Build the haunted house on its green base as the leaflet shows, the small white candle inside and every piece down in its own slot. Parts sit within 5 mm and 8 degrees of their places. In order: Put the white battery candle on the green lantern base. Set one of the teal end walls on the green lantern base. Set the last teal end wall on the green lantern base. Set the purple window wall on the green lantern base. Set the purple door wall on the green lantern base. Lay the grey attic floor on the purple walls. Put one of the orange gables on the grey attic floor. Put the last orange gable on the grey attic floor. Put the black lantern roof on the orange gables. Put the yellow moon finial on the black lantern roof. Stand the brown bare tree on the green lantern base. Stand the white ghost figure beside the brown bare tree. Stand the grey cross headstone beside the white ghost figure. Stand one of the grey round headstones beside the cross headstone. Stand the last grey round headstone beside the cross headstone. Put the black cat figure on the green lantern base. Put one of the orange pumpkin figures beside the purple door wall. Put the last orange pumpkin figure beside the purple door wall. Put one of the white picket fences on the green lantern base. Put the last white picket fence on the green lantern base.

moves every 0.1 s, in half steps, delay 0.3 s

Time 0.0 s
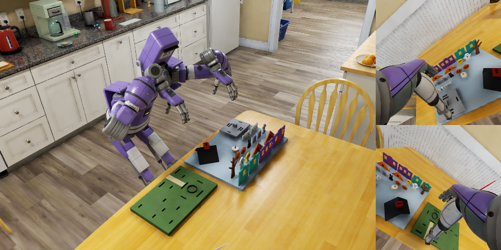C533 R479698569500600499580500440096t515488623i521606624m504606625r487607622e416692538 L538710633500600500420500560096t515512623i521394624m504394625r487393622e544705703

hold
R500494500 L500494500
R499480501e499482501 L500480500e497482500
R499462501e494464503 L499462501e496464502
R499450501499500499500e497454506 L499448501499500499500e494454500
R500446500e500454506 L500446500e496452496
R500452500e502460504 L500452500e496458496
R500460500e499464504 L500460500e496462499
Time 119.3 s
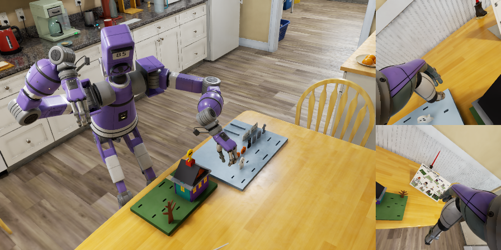C533 R397654508500600500543500410096t515488623i521606624m504606625r487607622e333658525 L535740534507600495424509564022t515472625i524435625m507434625r490460566e522694628

L551540566
L540544553
L526548534
L513546518
L503536506
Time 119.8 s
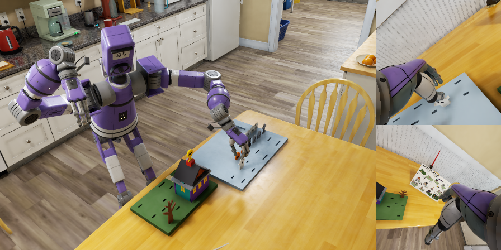C533 R397654508500600500543500410096t515488623i521606624m504606625r487607622e333658525 L551749555507600494422509562022t515472625i524435625m507434625r490460566e523696649

L500524500
L500512500
L500504500
hold
hold
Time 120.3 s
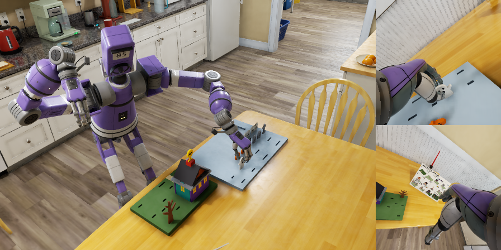C533 R397654507500600500543500410096t515488623i521606624m504606625r487607622e333658525 L554759560507600495422509562022t515472625i524435625m507434625r490460566e523699652

Lt500494500i500505500m499505500
hold
Lt500494500i500505500m500505500
Lt500495500i500505500m500505500
Lt500495500i500505500m500505500
Lt500495500i500505500m500505500
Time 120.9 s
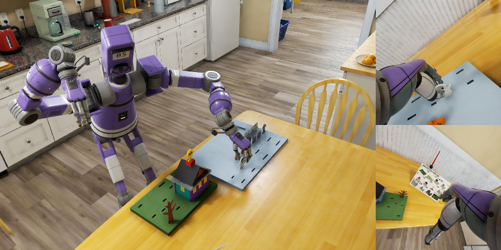C533 R397654508500600500543500410096t515488623i521606624m504606625r487607622e333658525 L554760560507600495422509562013t515467625i524439625m506438625r490460566e523699652

Lt500495500i500505500m500505500
Lt500498499i500501499m500501499
Lt501492497i499503498m500503498r500500499
Lt502487495i498505498m500505497r500500497
Lt502484494i498507498m499507497
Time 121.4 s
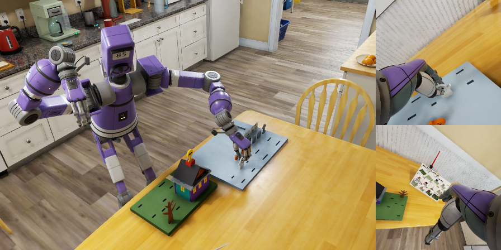C533 R397654508500600500543500410096t515488623i521606624m504606625r487607622e333658525 L554759560507600495422509562003t515463625i524445626m506444626r490460566e523699652

Lr500500497
Lr500500497
hold
Lr500500497
hold
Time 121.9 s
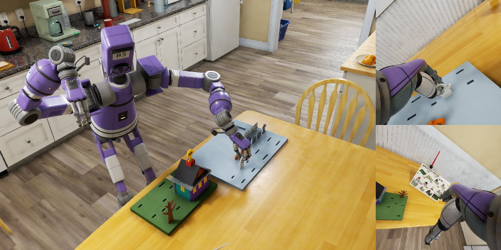C533 R397654508500600500543500410096t515488623i521606624m504606625r487607622e333658525 L554760560507600495422509562001t515461624i524444626m506444625r490460562e523699652

Lt501486495r500499497
L500494500
L500482500
L497466497r500499499e503482500
L490450491
L475444477
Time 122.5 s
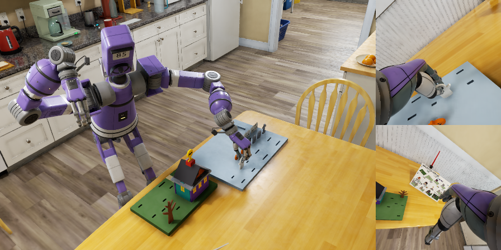C533 R397654508500600500543500410096t515488623i521606624m504606625r487607622e333658525 L554759560507600495422509562001t515461624i524445626m506444625r490459557e523699652

L454448455r500499499
L438454438
L429458424
L430464422e495494417
L431464418e491488413
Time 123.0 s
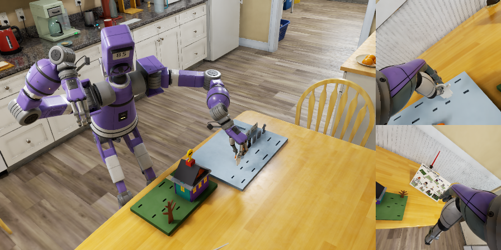C533 R398654508500600500543500410096t515488623i521606624m504606625r487607622e333658525 L547746553507600494422509562001t514461624i524445626m506444625r490457556e523695649

L433464417e485486410
L431466415
L430466417
L429468418
L426468418e456484408
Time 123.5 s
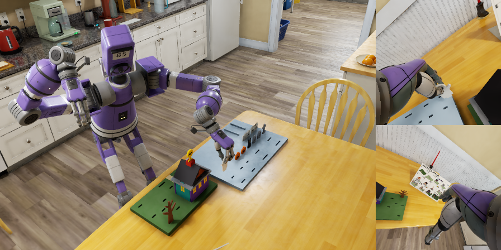C533 R398654508500600500543500410096t515488623i521606624m504606625r487607622e333658525 L529736531507600495422509562001t514461624i524445626m506444625r490457556e522693627

L425470423e453480416
L419476428e446486417
L411482432e442488425
L406494443e440492432
L401508458e442500442
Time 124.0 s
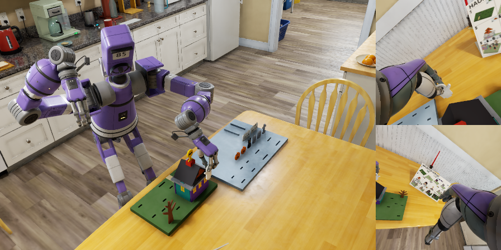C533 R397654508500600500543500410096t515488623i521606624m504606625r487607622e333658525 L509728510507600495422509562001t514461624i524445626m506444625r490457556e511690602

L404534472e449516455
L417562484e459532471
L440580494499500501500e471542481
L464584497e481544491
L480578501
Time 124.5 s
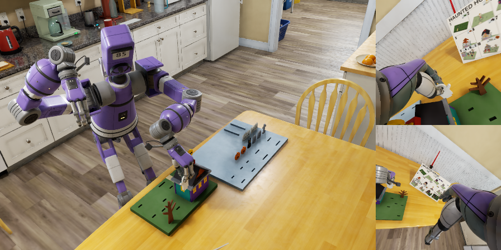C533 R397654508500600500543500410096t515488623i521606624m504606625r487607622e333658525 L484731498507600495422509562001t514461624i524445626m506444625r490457556e496689585

L490566502t501487496i498508497
L497550500
L500534500
L501520501
L501508501
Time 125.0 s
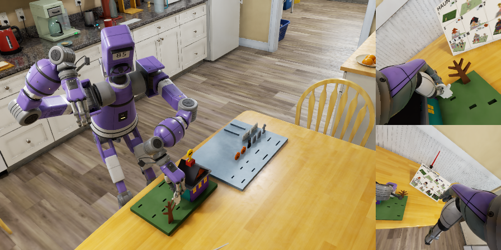C533 R397654508500600500543500410096t515488623i521606624m504606625r487607622e333658525 L476750497507600494422509562001t514461624i523445626m506444625r490457556e491700582

hold
hold
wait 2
L501502499500500503500
L503506500499498504500
L501510501
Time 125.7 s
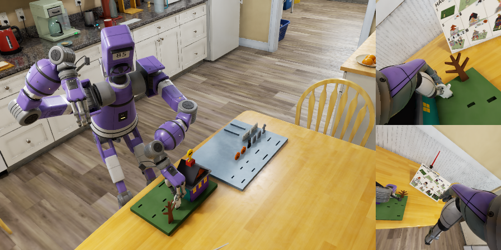C533 R397654508500600500543500410096t515488623i521606624m504606625r487607622e333658525 L476755497507600494422509562001t514461625i523445625m506444625r490457556e490703583

L499510501
L499512499
L500512500
L500512500
L500510500
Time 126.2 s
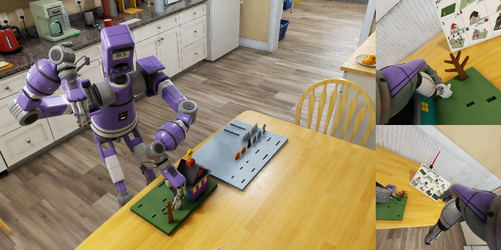C533 R397654508500600500543500410096t515488623i521606624m504606625r487607622e333658525 L476757497505600494422508562001t514461625i523445625m506444625r490457556e490704583

hold
hold
Lt501491497i499505498m500504498
L500500500t500498500i500501500m500501500
Lt500501500i500499500m500499500
L500498500t500501500i500498500m500498500
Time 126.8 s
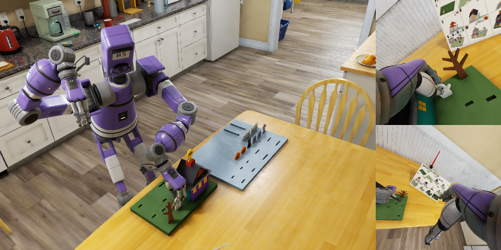C533 R397654508500600500543500410096t515488623i521606624m504606625r487607622e333658525 L476759497505600494422508562002t514461625i523445625m506444625r490457556e490705583

L500488500t500502500i500498500m500498500
L501474499t500502500i500497500m500497500
L506456500t500507500i500494500m500494500r500501502e510472501
L513442501t501508500i500493500m500493500r500501505e514460499
L538434503r500501505e526462510
L565436506r500501506e535468521
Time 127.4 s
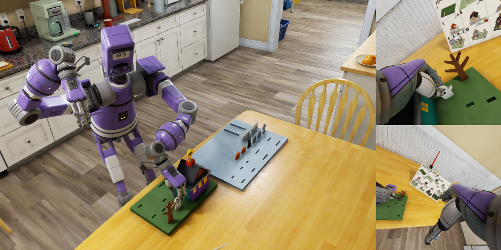C533 R397654508500600500543500410096t515488623i521606624m504606625r487607622e333658525 L477755497505600494422508562008t514464625i523441626m506441626r490457556e490704583

L588448510501500501500r500501505e542472531
L597464516r500501504e546480539
L606476524e549486545
L600482533e547490549
L597490545e549494559
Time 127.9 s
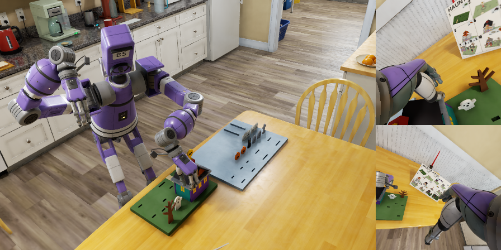C533 R397654508500600500543500410096t515488623i521606624m504606625r487607622e333657525 L489740499505600494422507562022t515472625i523435626m506435626r490459564e498695587

L592496557
L582502570
L571504582
L563506591501500499500e545500593
L558510594e538500595
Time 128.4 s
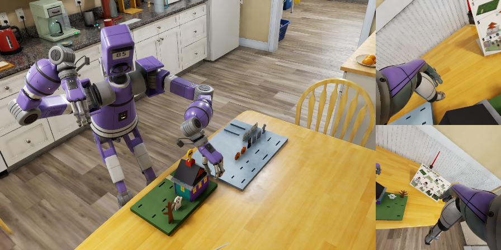C533 R397654508500600500543500410096t515488623i521606624m504606625r487607622e333658525 L515736509504600494422507562022t515472625i523435626m506435626r490460566e511693601

L552510594e531498596
L552510594e524496598
L552510597500500500500
L551508596
L552510594
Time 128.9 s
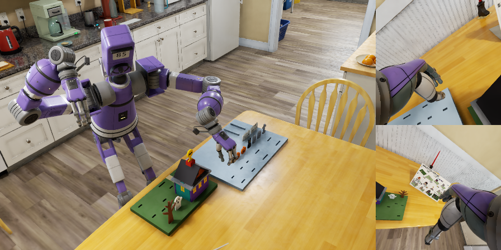C533 R397654508500600500543500410096t515488623i521606624m504606625r487607622e333658525 L532738533505600494422508562022t515472625i523435626m506435626r490460566e521693626

L555510594
L555510594
L555506591
L556508592
L558508591
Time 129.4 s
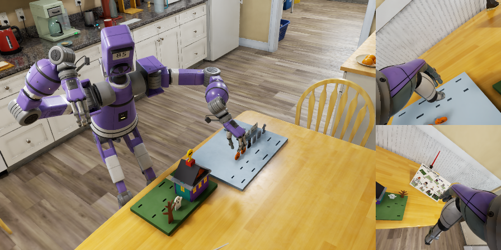C533 R397654508500600500543500410096t515488623i521606624m504606625r487607622e333658525 L548741561506600494422508562022t515472625i523435626m506435626r490460566e523693653

L560508591501500499500
L560508591
L559508590
L560510588
L563512591
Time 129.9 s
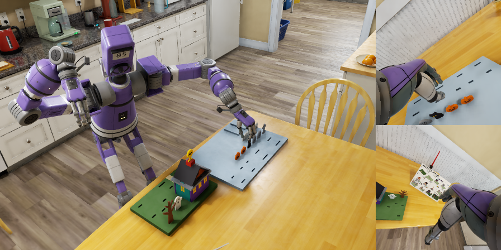C533 R397654508500600500543500410096t515488623i521606624m504606625r487607622e333658525 L563743586506600495422508562022t515472625i523435626m506435626r490460566e519689673

L560512588
L560514588
L560518588
L560522585
L557526580
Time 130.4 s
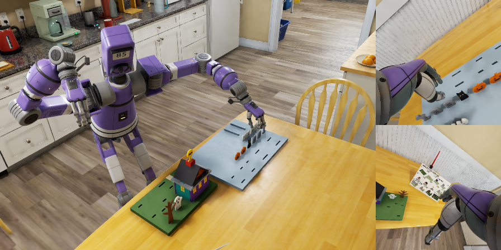C533 R397654508500600500543500410096t515488623i521606624m504606625r487607622e333658525 L579746610506600495422508562022t515472625i523435626m506435626r490460566e513685685

L550532570501500499500
L538538554
L524542533
L512546516
L502538504
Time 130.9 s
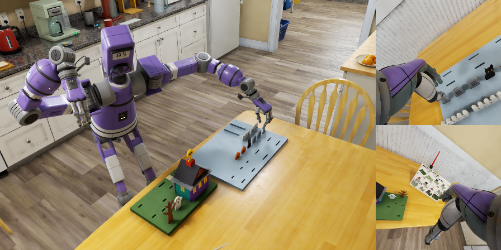C533 R397654508500600500543500410096t515488623i521606624m504606625r487607622e333658525 L594753630506600495422508562022t515472625i523435626m506435626r490460566e512685686

L500524500
L500512500
hold
hold
hold
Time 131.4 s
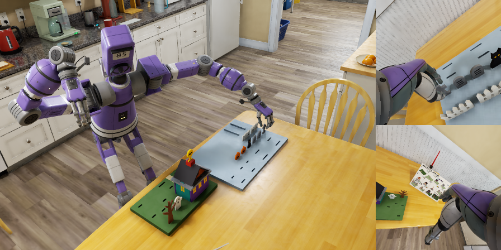C533 R397654508500600500543500410096t515488623i521606624m504606625r487607622e333658525 L596762634506600495422508562022t515472625i523435626m506435626r490460566e514688683

Lt500493500i501506500m501506500
hold
Lt500493499i500506499m500506499
Lt500493499i500507499m500506499
Lm500505500
Lt500496500i500504500m500504500
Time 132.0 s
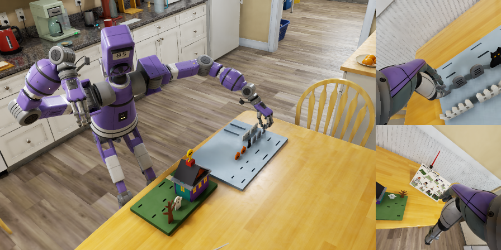C533 R397654508500600500543500410096t515488623i521606624m504606625r487607622e333658525 L596762634506600495422508562011t515466625i524440626m507440626r490460566e514688683

Lt500498499i499500500m500500499
Lt501492497i499502499m499502498r500500499
Lt502487495i498505498m499505497r500500497
Lt502487495i499507497m499506497
Lm500507497r500500497
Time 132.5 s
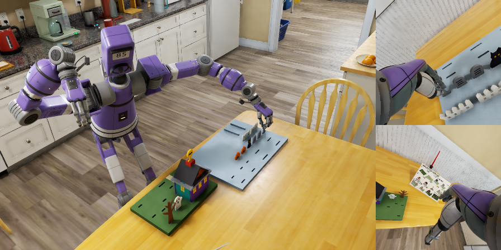C533 R397654508500600500543500410096t515488623i521606624m504606625r487607622e333658525 L596762634506600495422508562004t515462625i524444626m507444625r490460566e514688683

Lt501488496r500500497
Li498506498
Lr500500497
hold
L500494500r500499497
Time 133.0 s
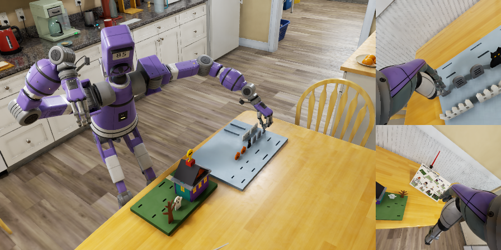C533 R397654508500600500543500410096t515488623i521606624m504606625r487607622e333658525 L596762634506600495422508562001t515461624i524445625m506444625r490460561e514688683

L500484500
L499464499
L497444497r500499499
L485428489
L469420474
